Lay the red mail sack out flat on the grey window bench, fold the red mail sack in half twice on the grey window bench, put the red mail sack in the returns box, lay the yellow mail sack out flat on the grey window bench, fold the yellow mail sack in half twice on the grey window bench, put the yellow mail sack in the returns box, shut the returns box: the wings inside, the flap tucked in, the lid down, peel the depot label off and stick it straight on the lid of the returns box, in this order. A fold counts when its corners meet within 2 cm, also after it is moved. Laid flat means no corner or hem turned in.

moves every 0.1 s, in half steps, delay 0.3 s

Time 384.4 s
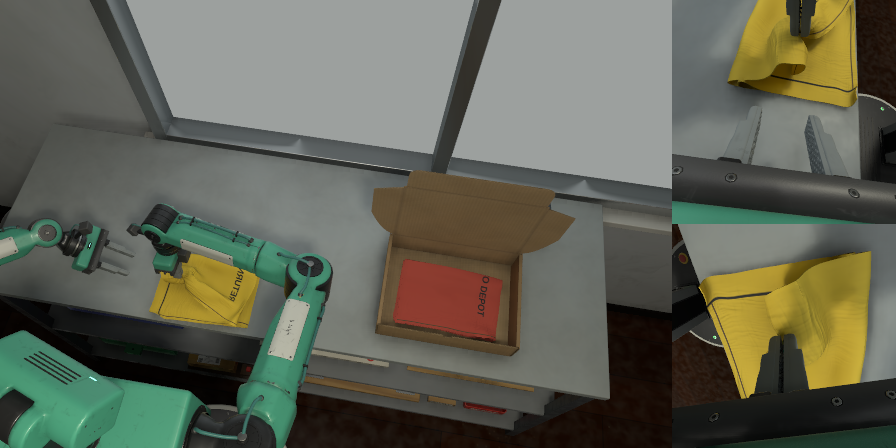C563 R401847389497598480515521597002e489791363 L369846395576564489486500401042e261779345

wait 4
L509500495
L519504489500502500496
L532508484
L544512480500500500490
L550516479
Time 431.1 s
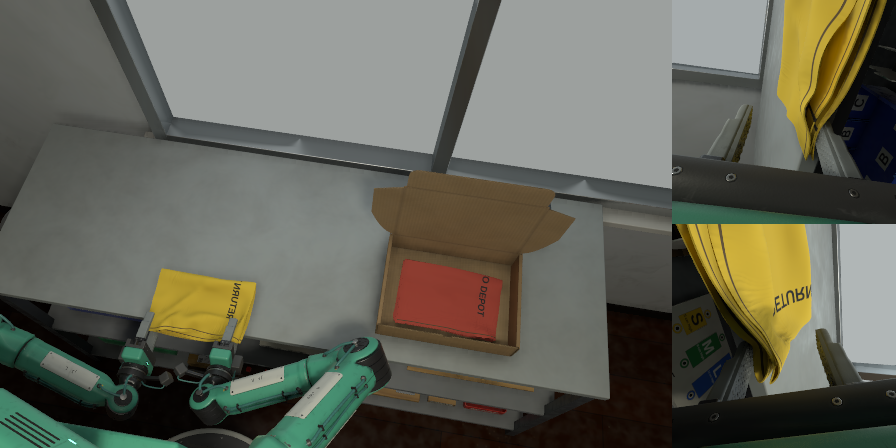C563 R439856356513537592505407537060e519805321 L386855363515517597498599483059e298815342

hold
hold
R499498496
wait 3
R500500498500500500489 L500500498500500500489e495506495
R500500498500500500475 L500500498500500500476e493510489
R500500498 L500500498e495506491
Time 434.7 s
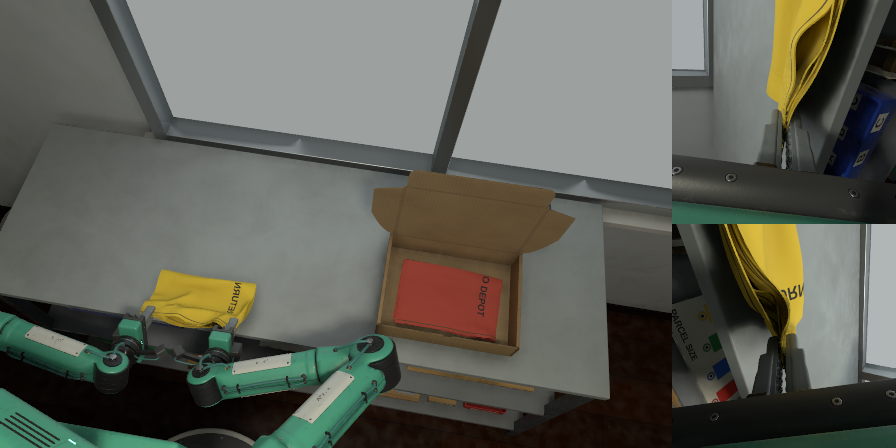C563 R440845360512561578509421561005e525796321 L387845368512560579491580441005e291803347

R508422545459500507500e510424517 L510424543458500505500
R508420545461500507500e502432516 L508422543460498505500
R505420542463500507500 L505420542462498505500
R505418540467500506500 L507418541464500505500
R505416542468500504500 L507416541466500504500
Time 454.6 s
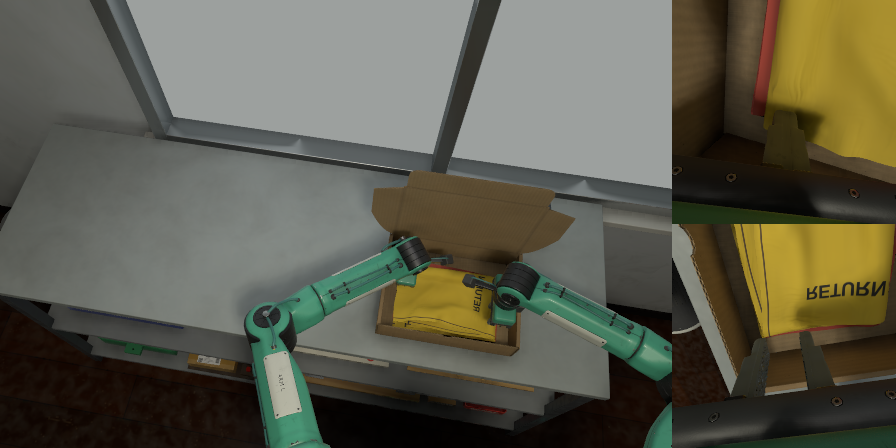C563 R599838359500600500517500599030e677782308 L550859398504597523484524404000e469794336

hold
hold
hold
L499496496
L499492490
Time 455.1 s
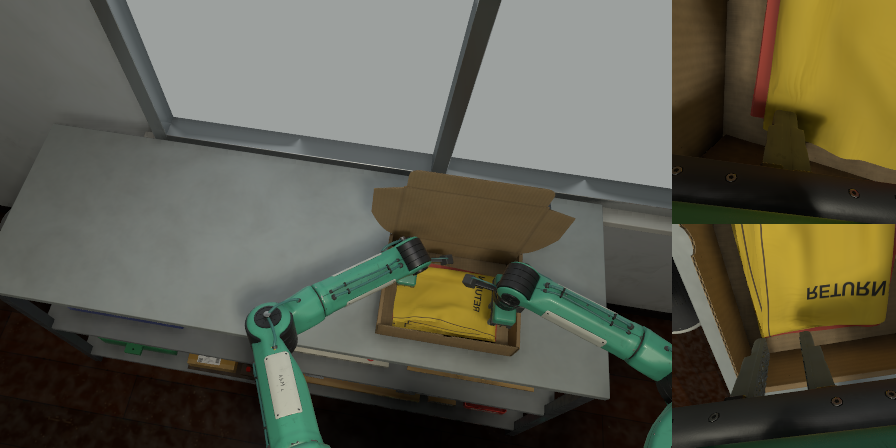C563 R599838359500600500517500599030e677782308 L550859398504597523484524404000e470794336

L495494480496500501500
L494494472492500501500
L496496466488500502500
L495498460486500502500
L493500461484502502500
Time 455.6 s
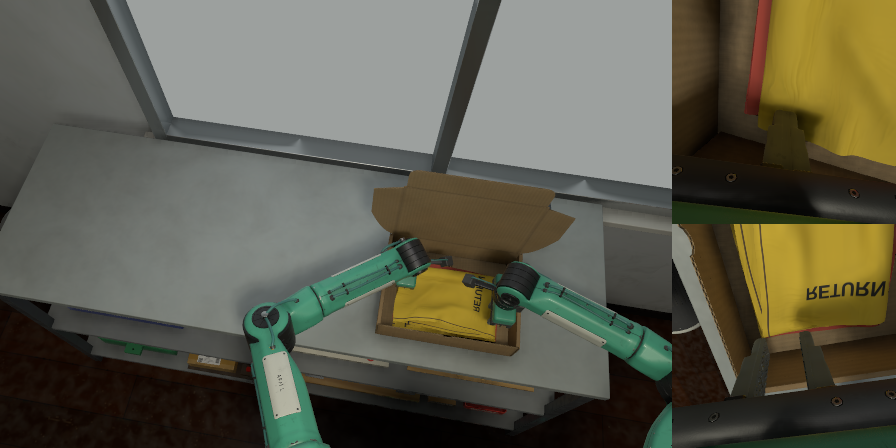C563 R599838359500600500516500599030e677782308 L549858395503598521484521404000e468794335

L495502460484502502500
L495500460488500502500
L493500459492500501500
L493500459494500501500
L493500461
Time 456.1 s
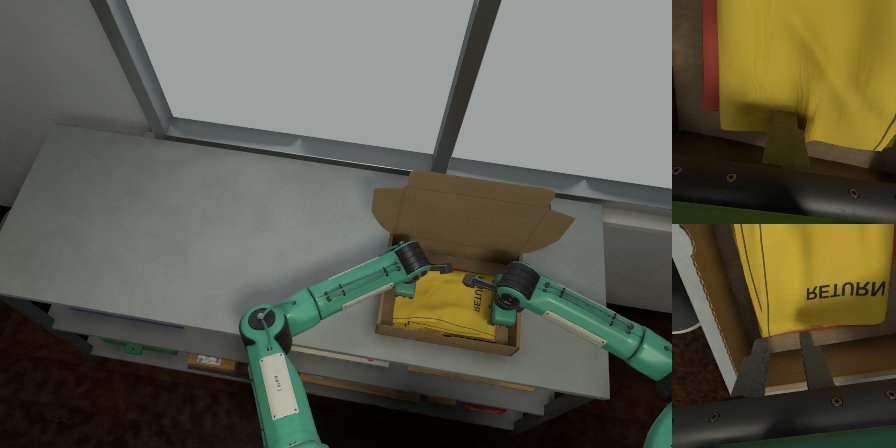C563 R599838359500600500517500599030e677782308 L548859385502600508483508402000e466795334

L493500461496500502500
L493500461496500501500
L495498460496500501500
L493500461496500501500e489500495
L493500465496500501500e492498497
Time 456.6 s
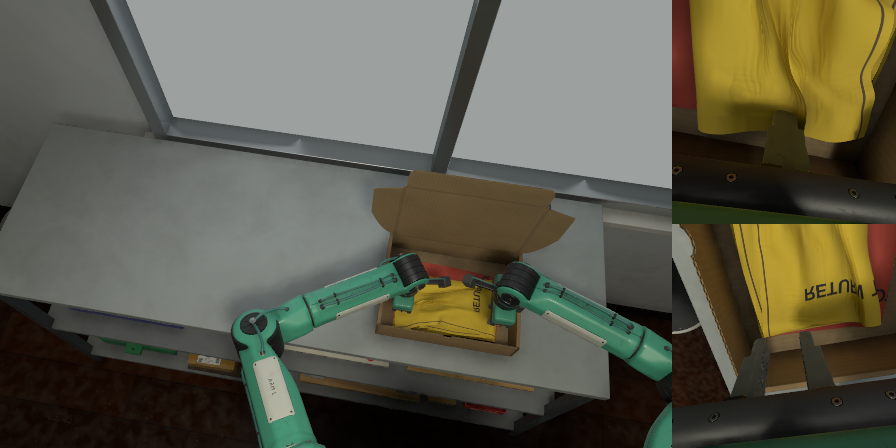C563 R599838359500600500517500599030e677782308 L546859374501600504483504402000e461796332

L496498470496500501500
L497500480
hold
hold
hold
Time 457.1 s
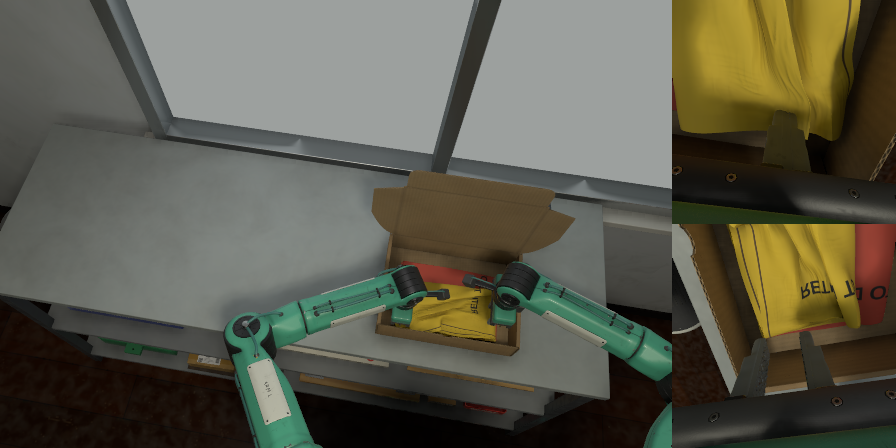C563 R599838359500600500517500599030e677782308 L544859366500600501483501401000e458796331

L501498506
L502498514
L505498522
L505498524
L505498522
L502498516
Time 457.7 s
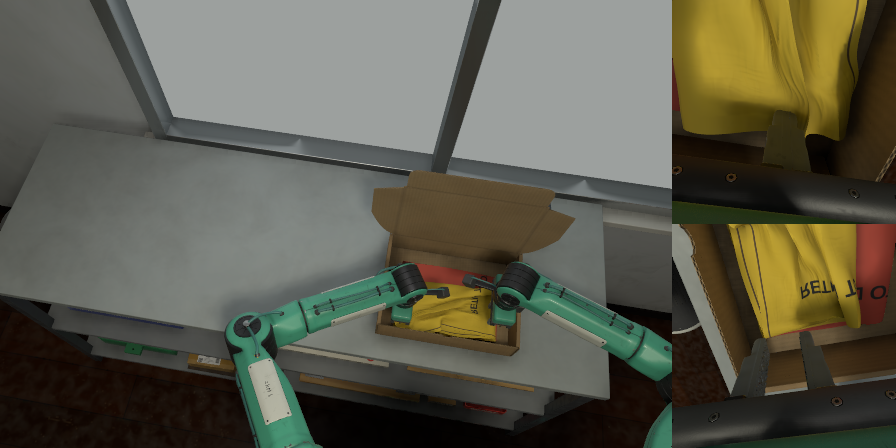C563 R599838359500600500517500599030e677782308 L545859369500600500483500401000e460796331

L501498508
L500498502
hold
hold
hold
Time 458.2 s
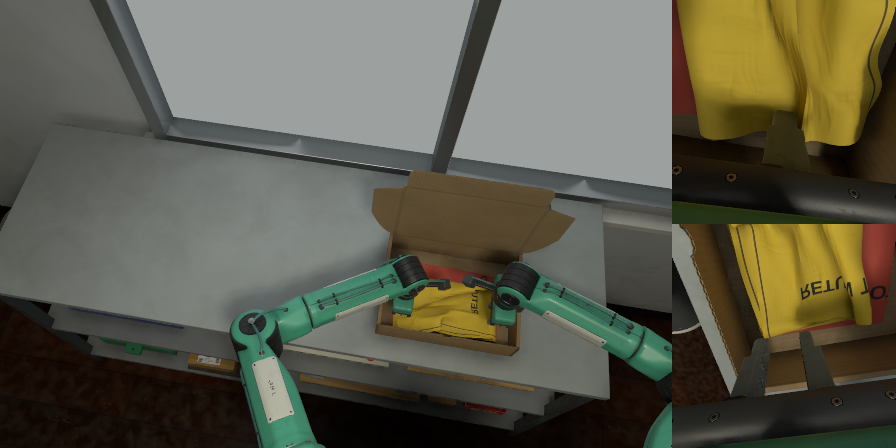C563 R599838359500600500517500599030e677782308 L545859373500600501483501401000e462796332

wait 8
L501498506
L502498512
L504498516
L504498518
L503498520
L503498520
L502498518
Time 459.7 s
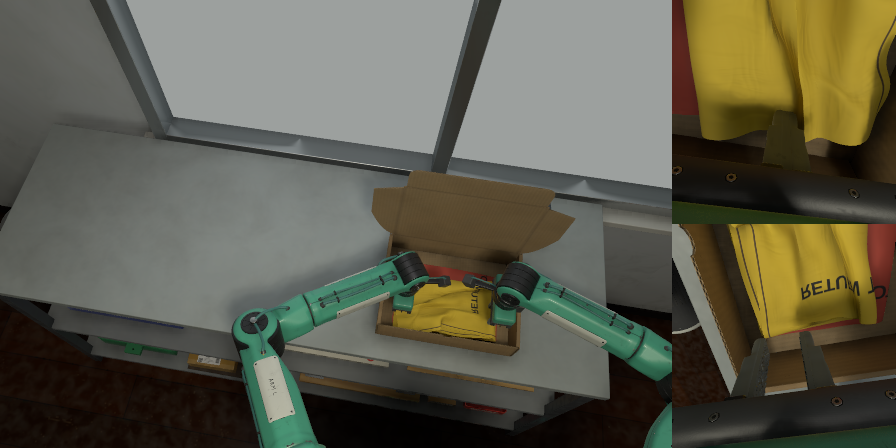C563 R599838359500600500517500599030e677782308 L546859376500600500483500401000e464796333

L502498512
L501500506
hold
L500498498
hold
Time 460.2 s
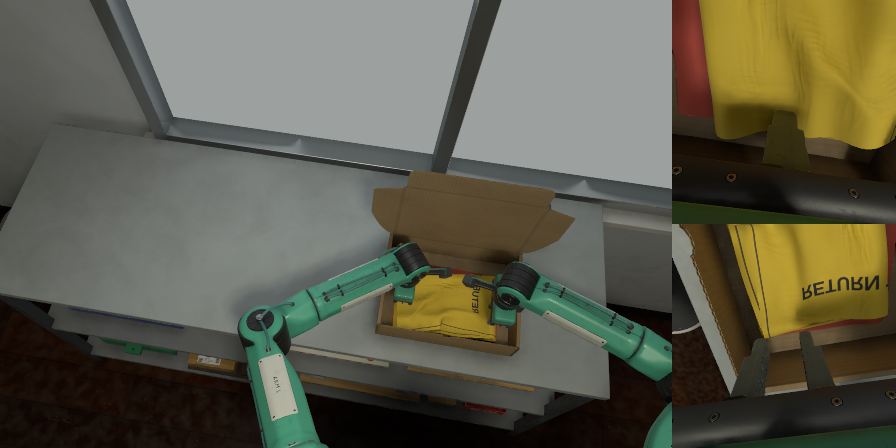C563 R599838359500600500517500599030e677782308 L547859381500600500483500401000e466795334

hold
L501498504498500500500
L501498510496500501500
L504498514496500501500
L504498514494500503500
L504498514
L502498512496500501500
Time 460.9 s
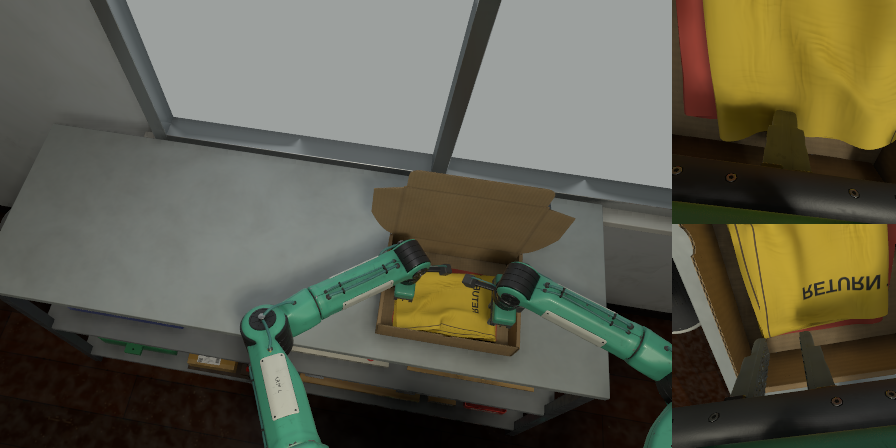C563 R599838359500600500517500599030e677782308 L547859383500600498483498401000e468795335

L501498506
hold
hold
hold
L498492500
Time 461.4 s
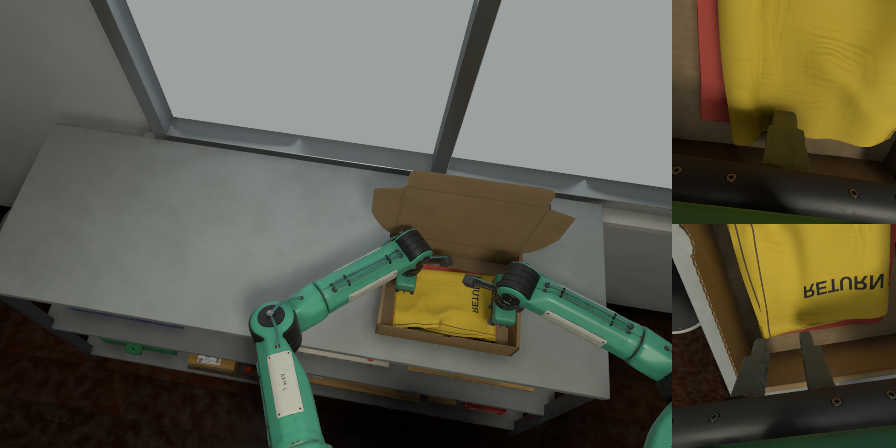C563 R599838359500600500516500599030e677782308 L548859386499600495483495402000e472794336

L500484498
L501472494
L500464486
L502460471502500500500
L504458455504500499511e480484501
L507458443504500499500
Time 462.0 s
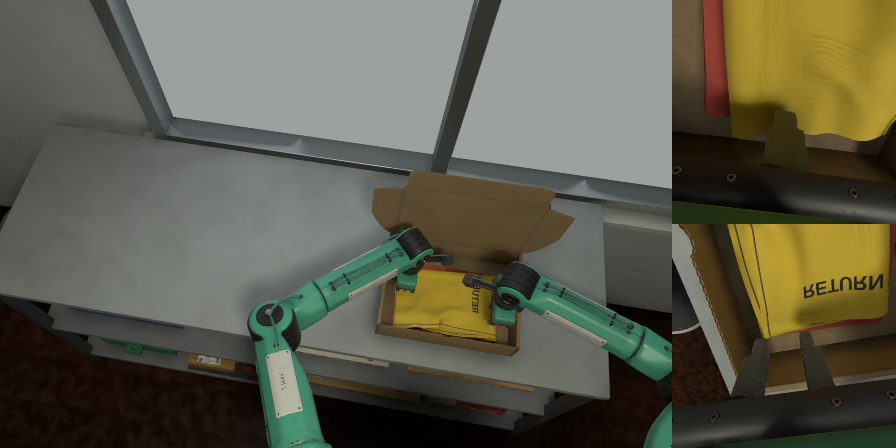C563 R599838359500600500517500599030e677782308 L548854385499600495483495402000e470793337

L508458434504500499517
L508462434504500499500
L506464441502500500510
L504472455502500500500
L502482471
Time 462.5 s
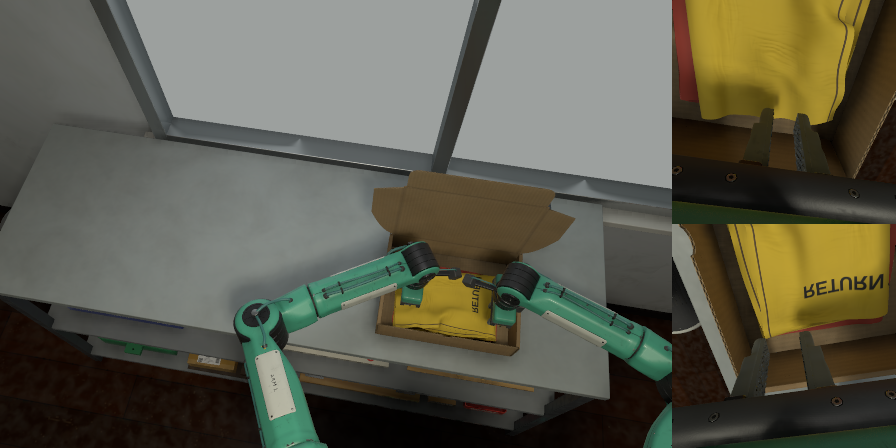C563 R599838359500600500517500599030e677782308 L549843371499600499483499401021e464790336

L502492484
hold
hold
L500498498
L500500498
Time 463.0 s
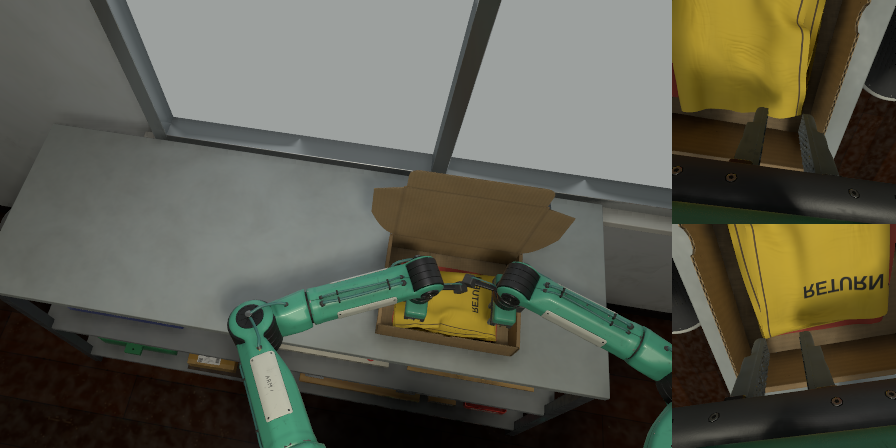C563 R599838359500600500517500599030e677782308 L550839364500600500483500401031e462789335

L496510502
L493526507500500500485
L490544515
L486556520500500500470
L488554516
L491546511502500500500
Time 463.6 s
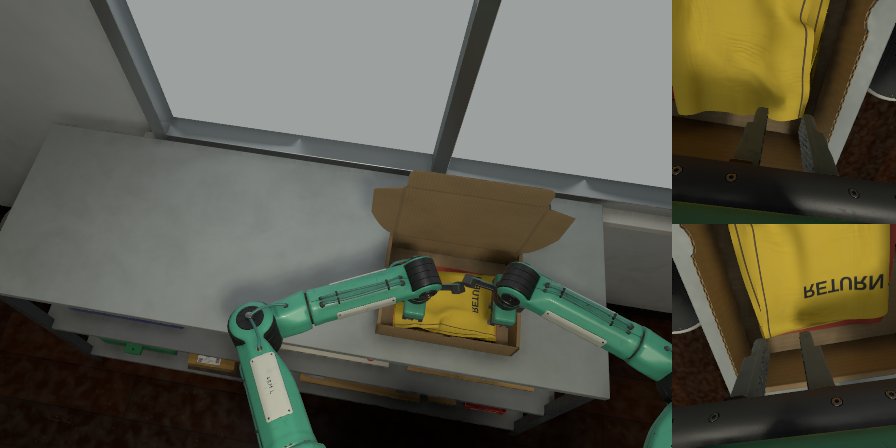C563 R599838359500600500516500599030e677782308 L549845366500600500483500401016e462791334

L497534504
L500528500
L500520500
L500512500
L500506498
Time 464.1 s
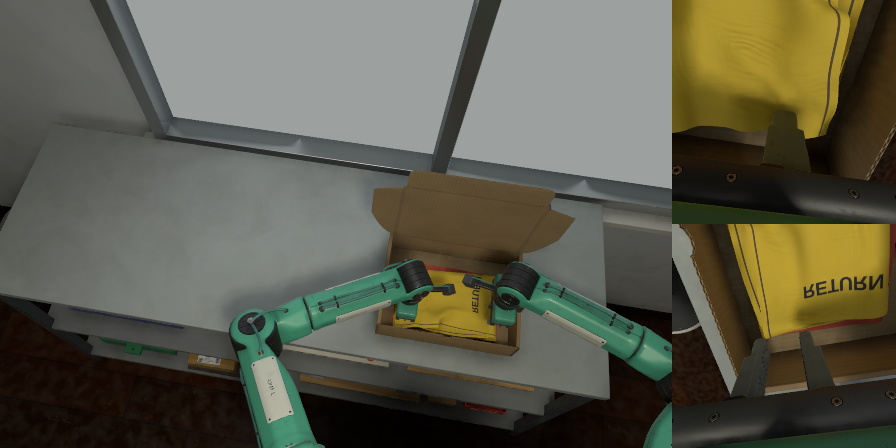C563 R599838359500600500517500599030e677782308 L547857369500600500483500401000e462796332

hold
hold
hold
L502498504
L504498512
L504498516
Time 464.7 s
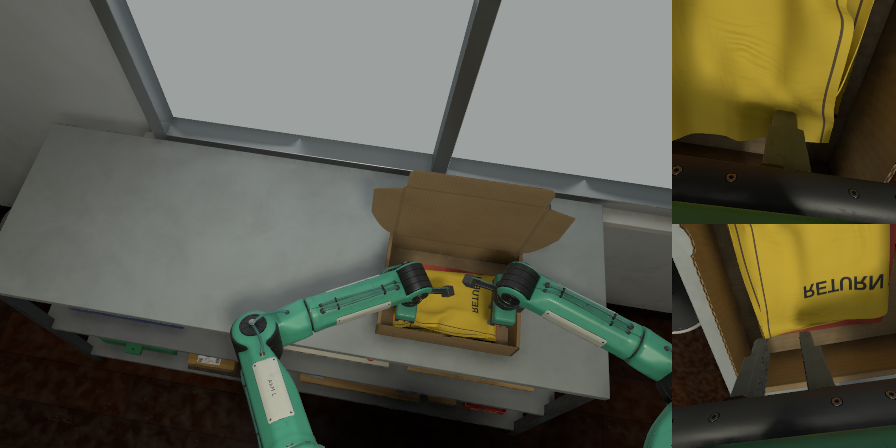C563 R599838359500600500517500599030e677782308 L547859369500600501483501401000e462797332

L504498518
L504498516e513492508
L502498514
hold
hold
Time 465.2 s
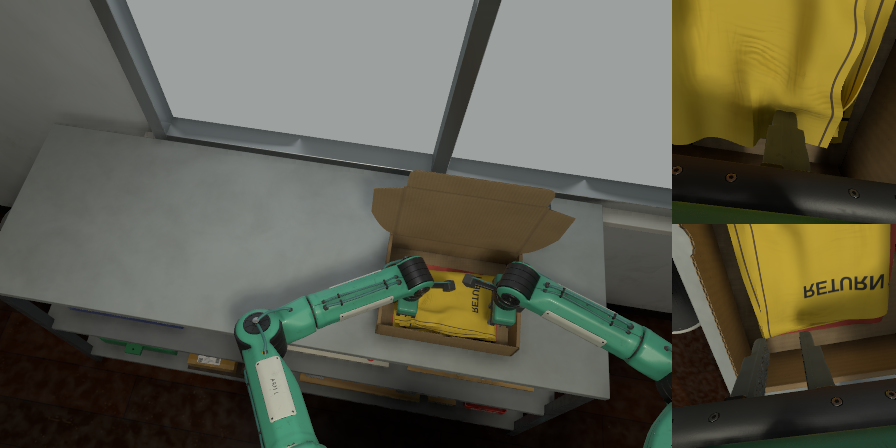C563 R599838359500600500517500599030e677782308 L548859373500600500483500401000e464796333

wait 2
L500498500
L501498504
L501498510
L504498514
L504498516
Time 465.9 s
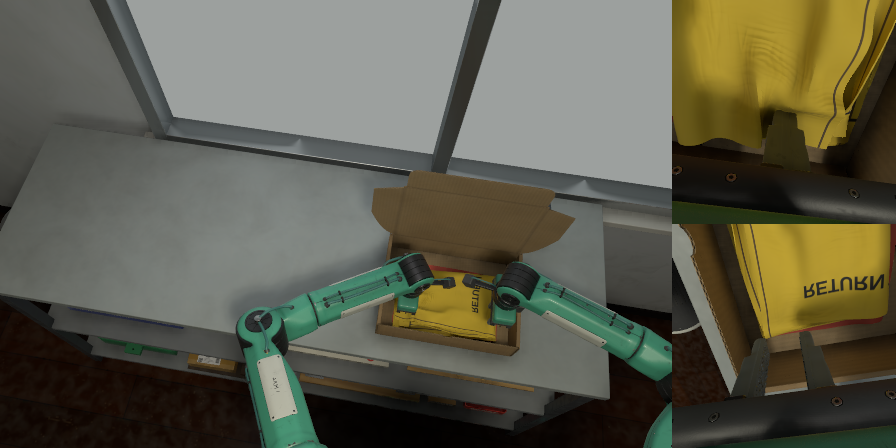C563 R599838359500600500517500599030e677782308 L548859375500600500483500401000e465796334

L502498518
L502498518
L502498514
L501498510
L501498506
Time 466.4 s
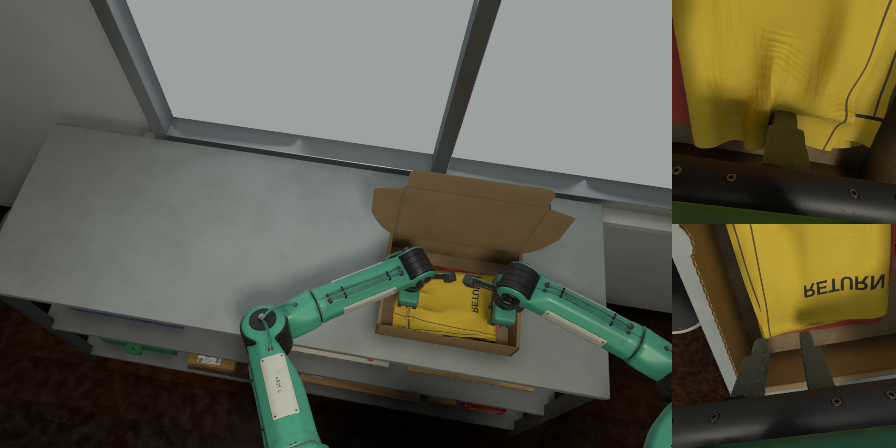C563 R599838359500600500517500599030e677782308 L549859379500600500483500401000e468795335

hold
hold
hold
L500492498
L498484496
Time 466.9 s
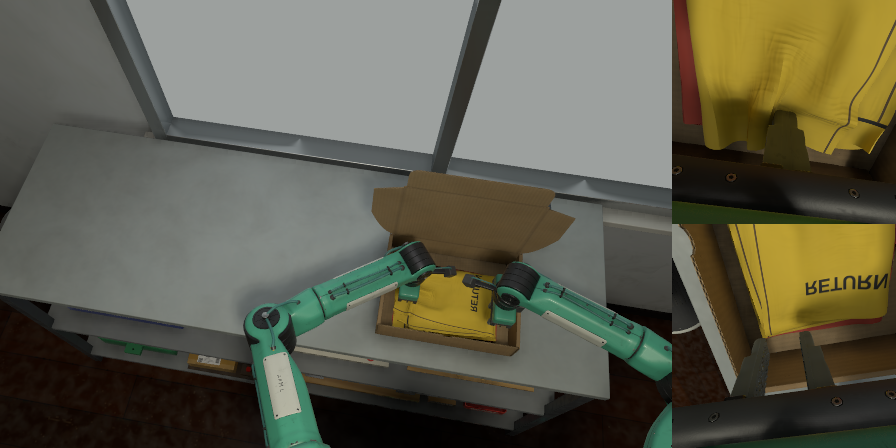C563 R599838359500600500517500599030e677782308 L549859381500600500483500401000e469795335

L497474490
L497470480
L495474464
L494482450
L493488442
L493490442
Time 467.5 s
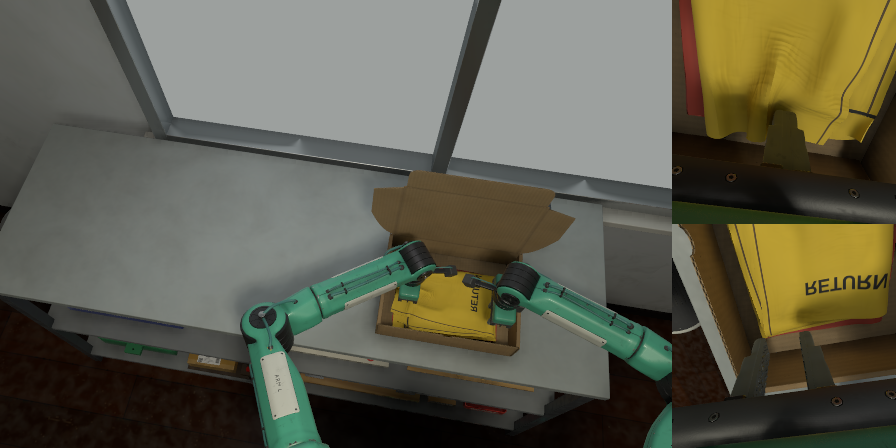C563 R599838359500600500517500599030e677782308 L549854379500600501483501401000e466793335

L494492452
L495494464
hold
L501498494
hold
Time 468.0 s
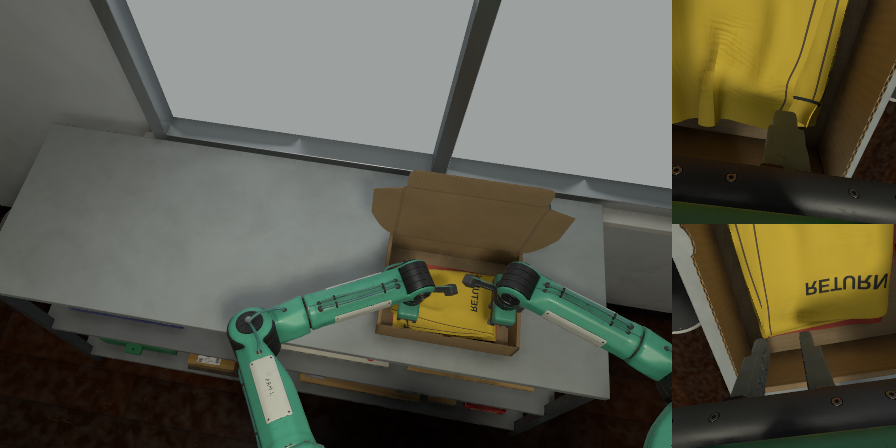C563 R599838359500600500517500599030e677782308 L547851365500600501483501401000e460794332

hold
L498508498496500501500
L496516497492500501500e506502501
L493524495490500501500e506504501
L493528495490500501500
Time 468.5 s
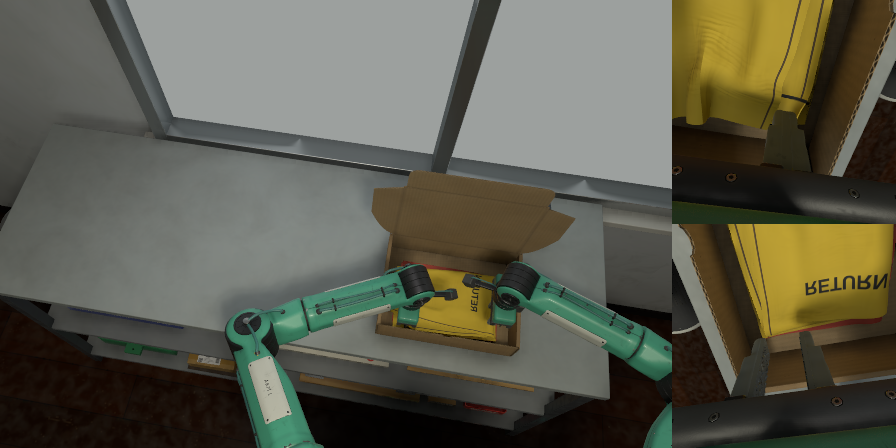C563 R599838359500600500517500599030e677782308 L547851364500600500483500401000e460795332

L495522491490500501500
L494512487492500501500
L494508485
L494508485498500500500
L496506486
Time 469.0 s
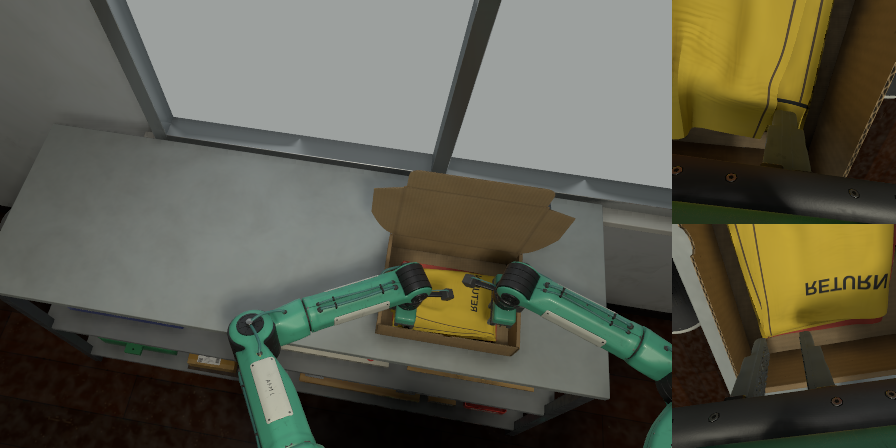C563 R599838359500600500516500599030e677782308 L545858363498600491483491402000e461796332

L499504490
hold
hold
hold
L500500498
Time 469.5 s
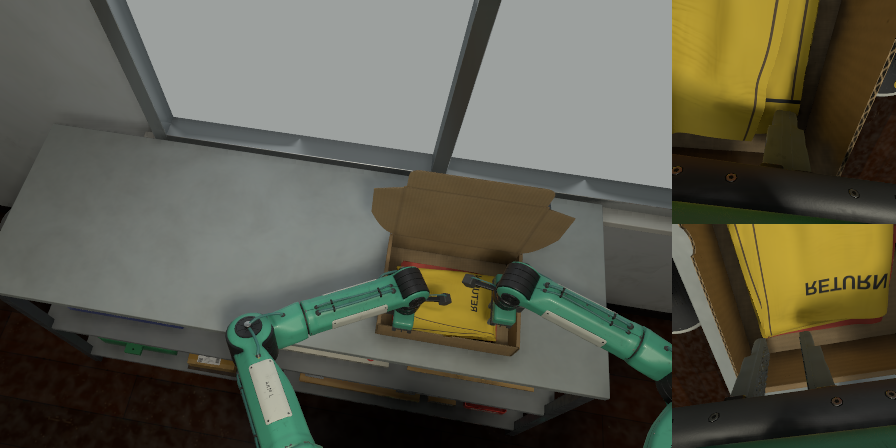C563 R599838359500600500517500599030e677782308 L544860360498599489483489402000e459797331

L499504496
L499506496
L499506496
L499508496
hold
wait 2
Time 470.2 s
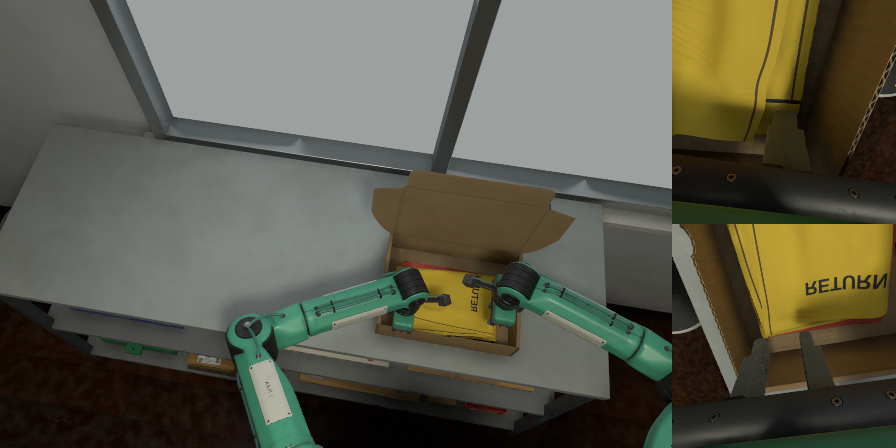C563 R599838359500600500517500599030e677782308 L544860360498599490483490402000e459798331

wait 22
L500494498
L500488500500500500500
L504478503504500499500
L509464509510500499500
L511462511514500498500
L509470511514500498500
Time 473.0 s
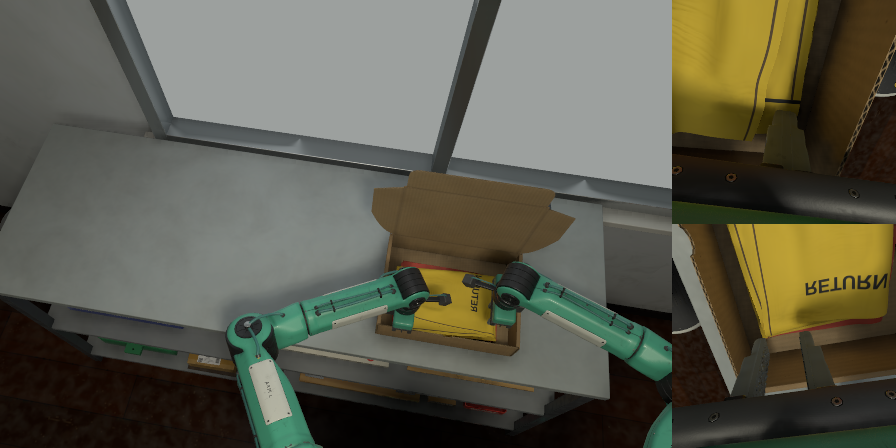C563 R599839359500600500517500599030e677782308 L545859360498599490483490402000e459797331

L505484505
L502494502
hold
hold
L501512494
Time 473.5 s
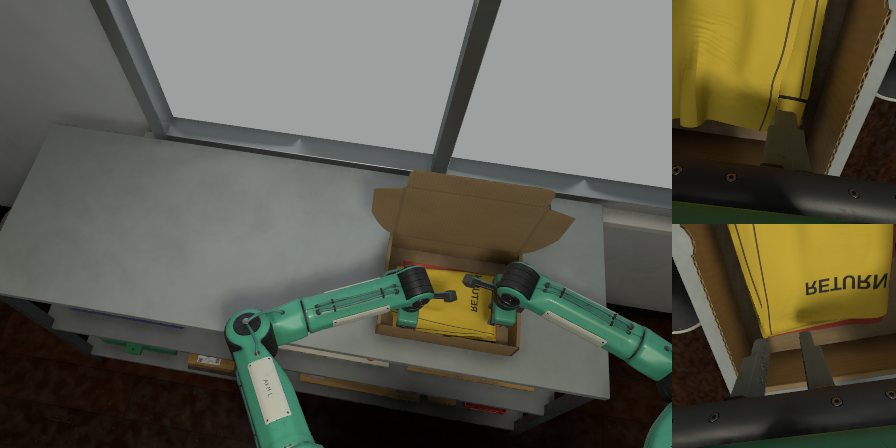C563 R599838359500600500517500599030e677782308 L547852363500600499483499401000e459794332

L503524492498500500500
L503528492496500501500
L503524494
L501520494
L499514496
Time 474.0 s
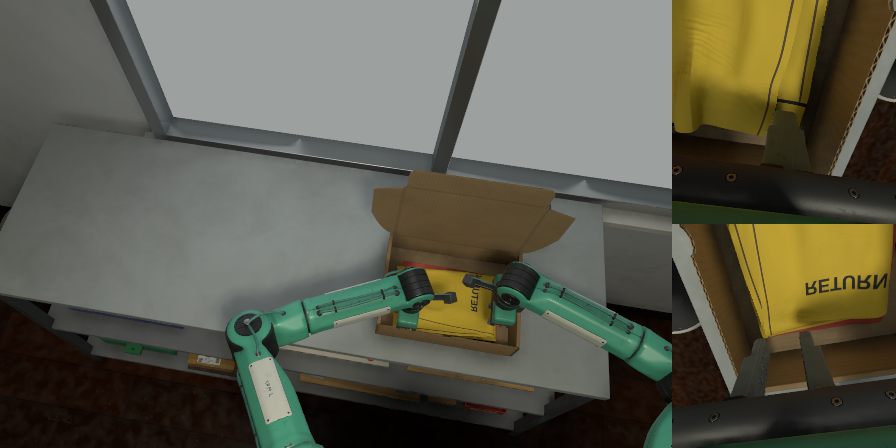C563 R599838359500600500517500599030e677782308 L547855362499600498483498401000e460796332

hold
hold
hold
L496498499
L494498499
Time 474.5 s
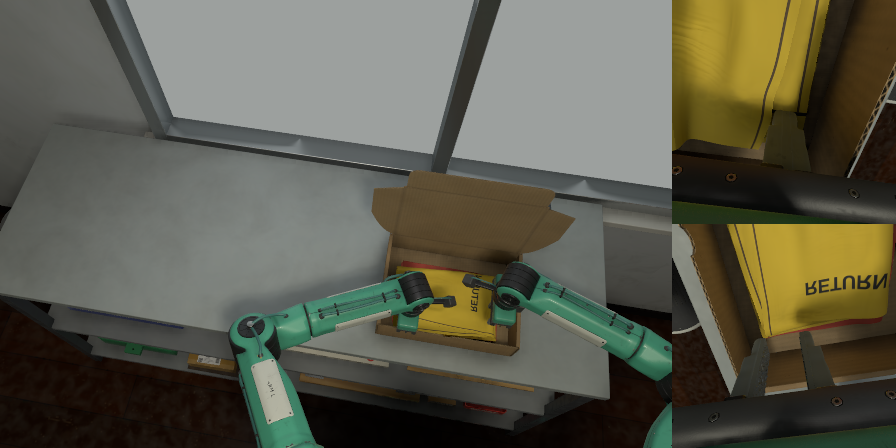C563 R599838359500600500517500599030e677782308 L547859361499600497483497401000e461798331

L492500501
L490500501
L492498499
L494498499
hold
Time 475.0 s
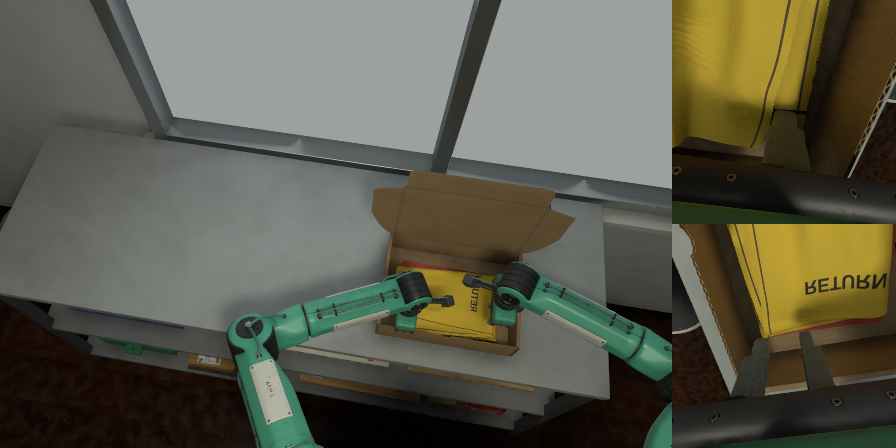C563 R599838359500600500517500599030e677782308 L546860362499600497483497401000e459798331

hold
hold
L498492496498498500500
L495488495
L493490491492500501500
L490496485486500502500
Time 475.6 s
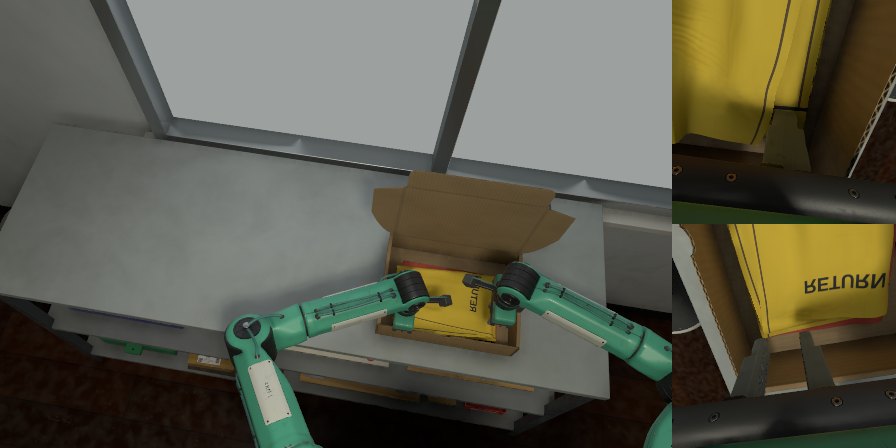C563 R599838359500600500517500599030e677782308 L545859362499600497484497401000e459798330

L493504489490500501500
L495510493496500501500
hold
hold
hold
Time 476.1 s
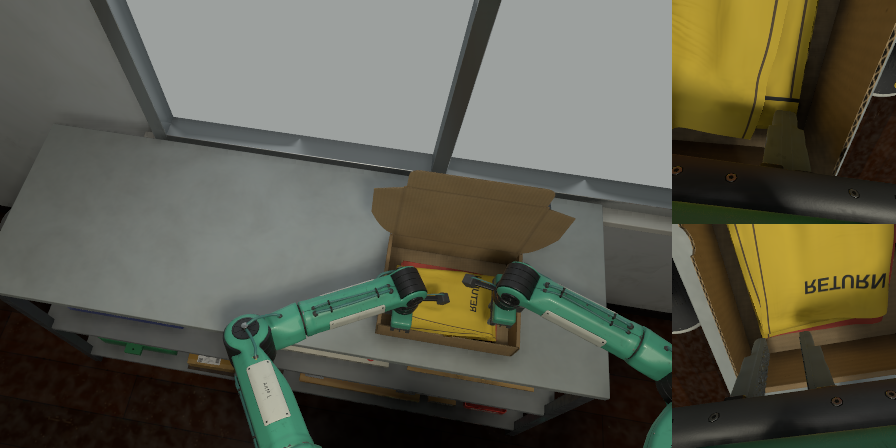C563 R599838359500600500517500599030e677782308 L543859360499599489484489402000e458798330

L500500498
L500502498
L500506498
L499508496
L499508496
L499510496
